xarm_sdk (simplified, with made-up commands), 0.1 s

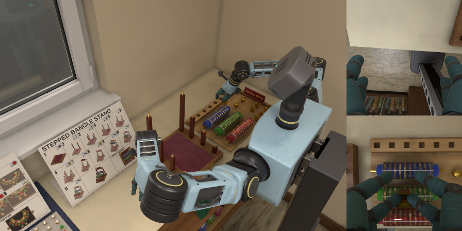R 480 -358 196, 37 -3 -93, -6 -100 0, 30, tips 19 -23 131, 19 23 131, -19 12 128, -19 -12 128. L 368 299 256, 0 0 -100, 0 -100 0, 112, tips 19 66 131, 19 -66 131, -19 -66 131, -19 66 131. Base. Camera -126 751 1174, 48 -57 -66, -76 -65 0
right.set_servo_cartesian([480.0, -357.9, 196.2, 179.7, -21.9, -3.3])
right.set_gripper_position(225)
right.move_thumb(18.6, -22.9, 131.1)
right.move_index(18.6, 22.9, 131.3)
right.move_middle(-18.6, 11.7, 127.9)
right.move_ring(-18.6, -11.5, 128.3)
left.set_servo_cartesian([367.5, 299.2, 256.0, -180.0, 0.1, 0.0])
left.set_gripper_position(850)
left.move_thumb(18.6, 66.1, 131.0)
left.move_index(18.6, -66.2, 131.0)
left.move_middle(-18.6, -66.2, 131.0)
left.move_ring(-18.6, 66.2, 131.0)
base.move(0.0, 0.0, 0.0)

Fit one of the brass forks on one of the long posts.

right.set_servo_cartesian([503.6, -296.1, 223.6, 179.9, -22.0, -3.2])
right.set_gripper_position(227)
right.move_thumb(18.6, -23.1, 131.4)
right.move_index(18.6, 23.2, 131.3)
right.move_middle(-18.6, 1.8, 123.5)
right.move_ring(-18.6, -1.4, 123.8)
left.set_servo_cartesian([367.6, 299.3, 256.0, -180.1, 0.1, 0.0])
